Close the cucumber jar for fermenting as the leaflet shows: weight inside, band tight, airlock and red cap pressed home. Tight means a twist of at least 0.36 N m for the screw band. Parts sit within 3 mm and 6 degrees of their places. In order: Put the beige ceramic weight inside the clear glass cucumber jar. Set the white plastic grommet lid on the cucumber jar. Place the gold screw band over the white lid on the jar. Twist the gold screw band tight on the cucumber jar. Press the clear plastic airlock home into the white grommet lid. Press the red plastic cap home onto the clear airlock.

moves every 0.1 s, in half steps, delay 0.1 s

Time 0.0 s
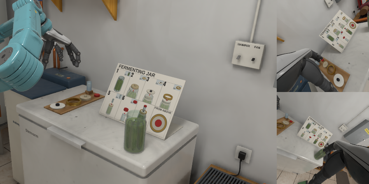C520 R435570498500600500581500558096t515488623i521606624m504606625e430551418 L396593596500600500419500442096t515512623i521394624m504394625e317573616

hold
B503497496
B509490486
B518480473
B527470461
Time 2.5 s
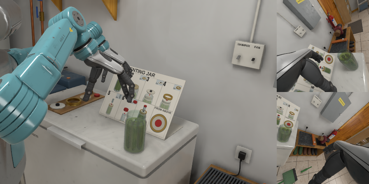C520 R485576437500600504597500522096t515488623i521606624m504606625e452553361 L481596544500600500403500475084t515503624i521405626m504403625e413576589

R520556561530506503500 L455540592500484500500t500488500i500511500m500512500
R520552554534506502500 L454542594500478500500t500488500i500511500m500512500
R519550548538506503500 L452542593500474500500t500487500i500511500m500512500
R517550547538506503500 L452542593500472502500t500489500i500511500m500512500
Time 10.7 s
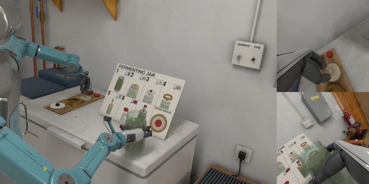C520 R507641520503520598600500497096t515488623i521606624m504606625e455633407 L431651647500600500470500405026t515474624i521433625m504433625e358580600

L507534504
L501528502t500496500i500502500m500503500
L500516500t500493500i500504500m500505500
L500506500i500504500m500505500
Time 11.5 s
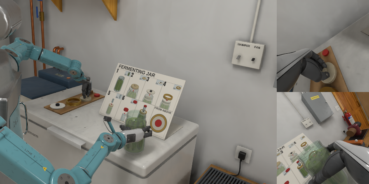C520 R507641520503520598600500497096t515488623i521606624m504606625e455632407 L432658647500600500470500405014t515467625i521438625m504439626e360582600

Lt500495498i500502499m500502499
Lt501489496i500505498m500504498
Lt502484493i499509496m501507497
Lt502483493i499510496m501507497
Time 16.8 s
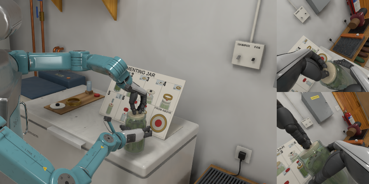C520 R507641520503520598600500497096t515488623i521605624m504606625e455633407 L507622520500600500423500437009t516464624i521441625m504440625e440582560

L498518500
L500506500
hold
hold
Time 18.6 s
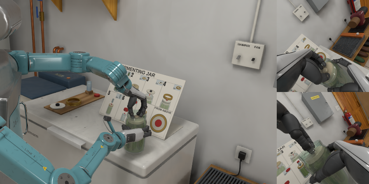C520 R507641521503520598600500497086t516498626i521599625m504600625e455633408 L507625520500600500423501436027t515473624i521431625m505432623e440583560

L484474517t500500501m500502501
L465484535t500498500m500507500
L447494555500498502500
L435506573500496502500e446502577
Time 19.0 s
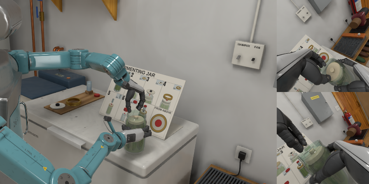C520 R507641520503520598600500497086t516497625i521598625m504599626e455633407 L502619526501600500423501436032t515476625i521431625m505428626e435581568

L431514580500496500500
L430518584500494500500
L430522584500492502500
L430522584500492502500
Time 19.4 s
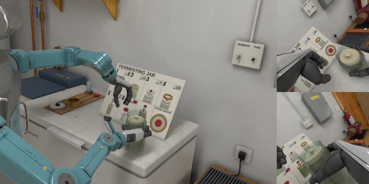C520 R507641520503520598600500497086t515497625i521598625m504599626e454632407 L487622542501600500426501433030t515476625i521431625m505430626e420583584

L430524582500492502500
L430526582500492502500e409502554
Rt499532501 L430528582500492502500e401498550
L429528581502490500500
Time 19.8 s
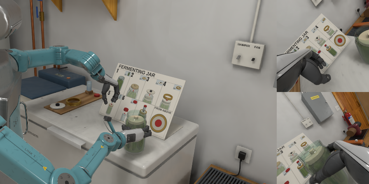C520 R507641520503520598600500497086t516497625i521598625m504599626e454632407 L474626557500600500429500429030t515476624i521431625m505430626e406585593

L429528581502490500500
L427528579500492500500
L425528578500492502500
L424528576500490502500
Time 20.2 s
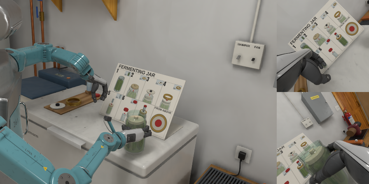C520 R507641520503520598600500497086t515497625i521598625m504598626e455633407 L457633576500600500434500425030t515476624i521431625m505430626e378584601

L422528574500490500500
L421526571500490500500
L417524570500490500500
L416524566500490500500
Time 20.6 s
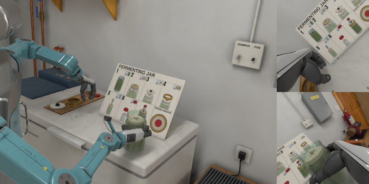C520 R507641520503520598600500497086t515497625i521598625m504598626e455633407 L443638590500600500439500421030t515476624i521431625m505430626e361581601

L412524563500490500500e405476468
L408520558500492500500
L404518555500492500500
L400516547500492500500
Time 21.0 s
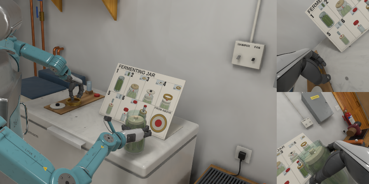C520 R507641520503520598600500497086t515496625i521597625m504598626e455633407 L422643604500600500445500416030t515476624i521431625m505430626e335574591

L400514539500494500500
L406510528500496500500e430476442
L417510519e443480447
L442512510500498500500
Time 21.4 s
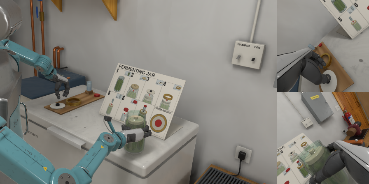C520 R507641520503520598600500497086t515496625i521597625m504598626e455633407 L404646611500600500448500415030t515476624i521431625m505430626e323569582

L464516504
Rt499532502i499469500m501486500 L485516501
L496512501
hold
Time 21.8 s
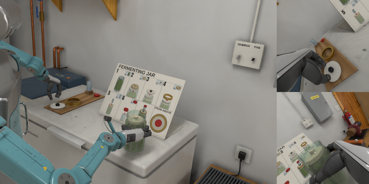C520 R507641520503520598600500497087t515496625i521597625m504598626e455632407 L395649612501600500449500414030t515476624i521431625m505430626e318567577

L502502500
hold
hold
hold
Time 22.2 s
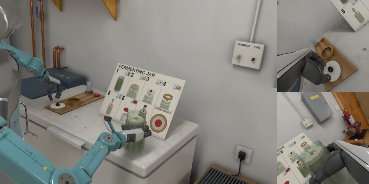C520 R507641520503520598600500497087t515495625i521597625m505598626e455632407 L395649612500600500449500414030t515476624i521431625m505430626e318567577

L507512506
L514524512
L517532514
L516536512
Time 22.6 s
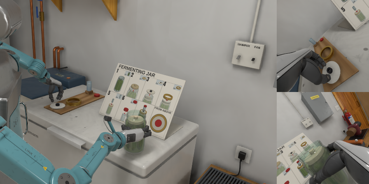C520 R507641520503520598600500497087t515495625i521597625m505598626e455632407 L397654614500600500449500414030t515476624i521431625m505430626e321570581

L511534507
Rt499532502i499470500m500487500 L505526503t500497500i500502501m500504500
L502516500t500495500i500504501m500506500
L500508500t500495500i500505500m500506500
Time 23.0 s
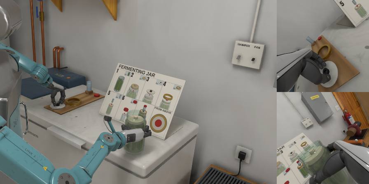C520 R507641520503520598600500497087t515495625i521597625m505598626e455632407 L399659615500600500449500414027t515475625i521432626m505432626e324573583

Lt500495500i500507500m500506500
Lt500495500i500507500m500506500
Lt500500499i500507500m500506500
Li500508499m500501499
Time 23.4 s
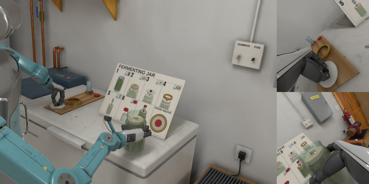C520 R507641520503520598600500497087t515495625i521597625m504598626e455632407 L399659615500600500449500414016t515471625i521440626m505440626e324573584

Lt500498499i500503499m500502499
Lt501490498i499504498m500502499
Lt501484496i499506497m500505498
Lt501487497i499505498m500504498
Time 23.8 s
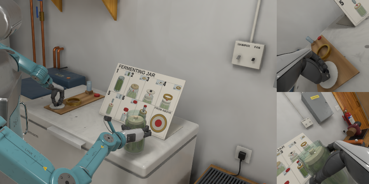C520 R507641520503520598600500497087t515495625i521597625m504598626e455632407 L399660615500600500449500414014t515471624i521443625m505441626e324573584

Lt501487497i500506498m500505498
Rt499531502
hold
L502494500i499507498
L504482499
L520474493
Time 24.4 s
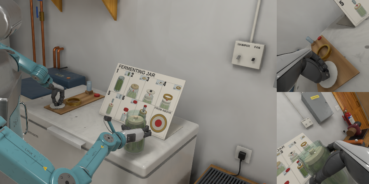C520 R507641520503520598600500497087t515495625i521597625m505598626e455632407 L399659615500600500449500414013t515469624i521442626m504440626e324573584

L546474482
L569474470
L586470459500502500500
L594466451500504500500
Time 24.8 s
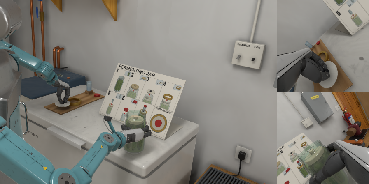C520 R507641520503520598600500497087t515495625i521597625m504598626e455632407 L412652609500600500448500414013t515469624i521442626m504440626e332574589

L593464447500506500500
Rt500530502i499469500 L590460442500506500500t501486496i499508497m500506497
L589458441500506500500t501484495i499509496m500507497
L587456439500506500500i500510496
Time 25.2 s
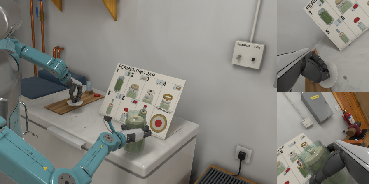C520 R507641520503520598600500497087t515495625i521596625m504597626e455632407 L429645599500600500446500416013t515469624i521443626m504441625e344578596

L584456436500506500500
L580454433500506500500
L579454431500506500500
L577454430500506500500e615498500
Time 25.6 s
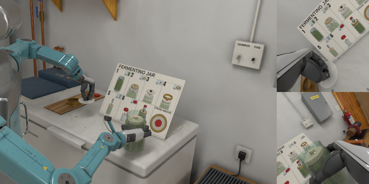C520 R507641520503520598600500497087t515495625i521596625m504597626e455632407 L446636586500600500442500419012t515469624i522443625m504441625e365582601

L575454428500506500500t500489497i499505498m501506498e616492489
L575454428500506500500t500487496i499506498m501506497e614490481
L572458423500506500500t500489497e611490474
L572458423500506500500t501487497i499507498
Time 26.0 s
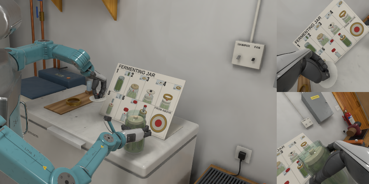C520 R507641520503520598600500497087t515495625i521596625m504597626e454632407 L462626571500600500439500421012t515469624i522443625m504440625e388581600

L573458421500506500500t501485496i499508497m500507497
L571460421500508500500t501483495i499509497
L571464421500508498500m500508497
L571468419500506498500t501484495e586478437
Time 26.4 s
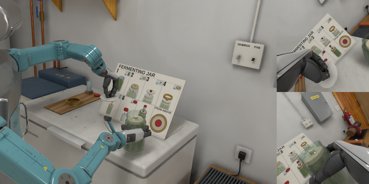C520 R507641520503520598600500497087t515495625i521596625m505597626e455633407 L480617552500600500434500424012t515469624i522443625m504440625e415577588

L572472415500506500500e579464431
L572476415500506500500e572460425
L574484415e567474420
L572492417499504498500e562486416
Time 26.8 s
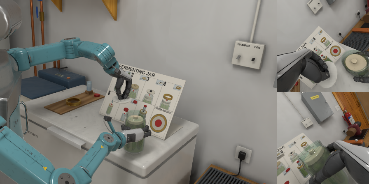C520 R507641520503520598600500497087t515495625i521596625m505597626e455632407 L493612537499600500432500427012t515469624i522443625m504441625e428572577

L569502422
L557512438
L539522458500502498500
L522522479
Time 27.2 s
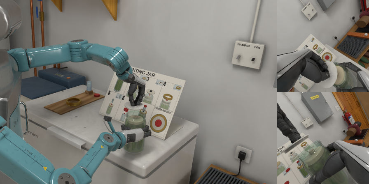C520 R507641520503520598600500497087t515495625i521596625m505597626e455632407 L506613522499600500431500428012t515469624i522443625m504441625e439570560

L508518492t501486496i499507498m501507497
L500510498t501489497i499505498
hold
L500502502
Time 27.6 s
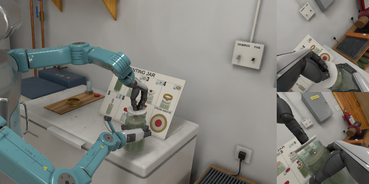C520 R507641520503520598600500497087t515495625i521596625m505597626e455632407 L508616520500600500430500428013t515469625i522443625m505441625e441573556

hold
hold
hold
L500504502
L498510501
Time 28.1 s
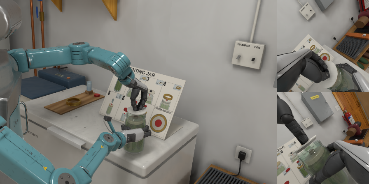C520 R507641520503520598600500497087t515495625i521596625m505597626e455632407 L508617521500600500430500428013t515469625i522443625m505441625e441573557

L498514501
L500514500
L500514500
L500512500
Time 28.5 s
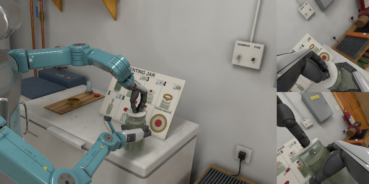C520 R507641520503520598600500497087t515495625i521596625m505597626e455632407 L508620521500600500430500428013t515469625i522443625m505441625e441575557

L500508500
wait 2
Lm500507497
Lt501487496i499506498
Lt501485495i499507497m500508496
Lt501484495i499508497
hold
Lt501486496i499507498
L500502500500498500500t500493498i500504499m500504498
Lt501500500i500501500m500501500
L500502500500498500500t500501500i500499500m500499500
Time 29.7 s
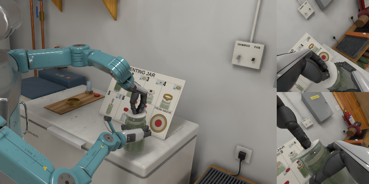C520 R507641520503520598600500497087t515495625i521596625m505597626e455632407 L508621521500600500431500428013t515469624i521443625m504440625e441575557

Lt500501500i500498500m500498500
L498494501t500502500i500497500m500498500
L498482501t500503500i500497500m500497500
L489476512t500504500i500494500m500495500
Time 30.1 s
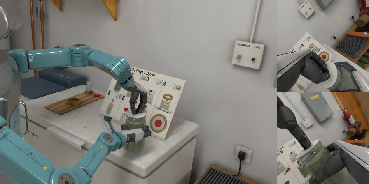C520 R507641520503520598600500497087t515495625i521596625m505597626e455632407 L507619521500600500431500427019t515472624i521440626m504438626e441574557

L474480529t500509500i500488500m500490500
L457490551500496500500t500513500i500484500m500486500e470488554
L440500570500494500500t500516500i500482500m500484500
L431510580500492502500t500517500i500482500m500483500
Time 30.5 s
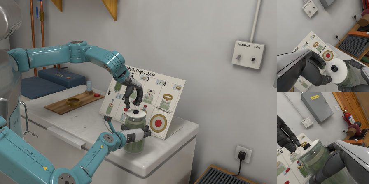C520 R507641520503520598600500497087t515495625i521596625m505597626e455632407 L499617530501600500433501426048t515485625i521422626m504422626e435573568

L428516583500490502500t500518500i500483500m500483500
L429520581500486502500t500516500i500483500m500482500
L429522581500484502500t500515498i500485499m500484499
L430524584501484502500e427510562
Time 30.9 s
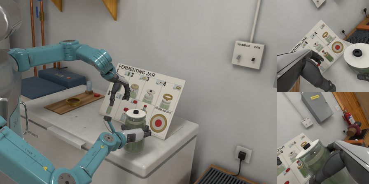C520 R507641520503520598600500497087t515495625i521596625m505597626e455632407 L486620545501600500439500421088t515505625i521402626m504403626e425575580

L430528584502484500500m500495500e425508556
L432528582500482500500
L432528582500482502500
L432528582500484502500
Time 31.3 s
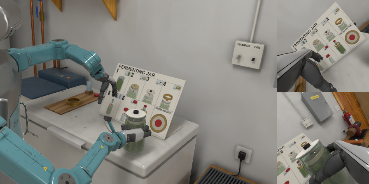C520 R507641520503520598600500497087t515495625i521596625m505597626e455633407 L469626565501600500450500413096t515511623i522396625m504395626e404579594

L430530582501484502500t500500501
L430532582502484500500
L432530582500484500500
L432530582500484500500
